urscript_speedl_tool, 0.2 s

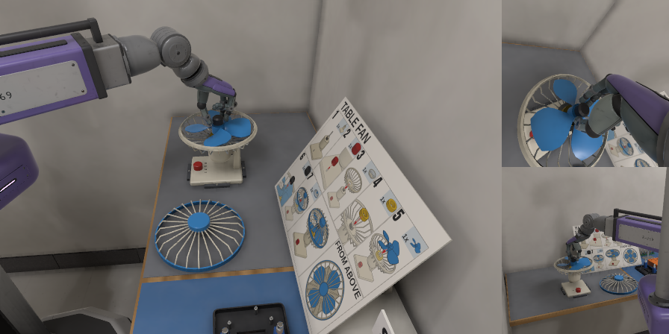R -83 418 753, 0 100 -2, 79 2 62, 29, tips 15 25 122, 24 69 123, 6 69 123, -8 29 72, -18 30 64. Camera 596, 1 61 79, 100 -1 0

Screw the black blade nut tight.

speedl(in_tool([-0.002, 0.000, 0.004, 0.01, 0.00, -2.06]), a=5)
rq_move(175)
set_thumb([0.000, 0.000, 0.000])
set_index([0.000, 0.005, 0.000])
set_middle([0.000, 0.000, 0.000])
set_ring([-0.002, 0.000, 0.005])
set_little([0.000, 0.005, -0.002])
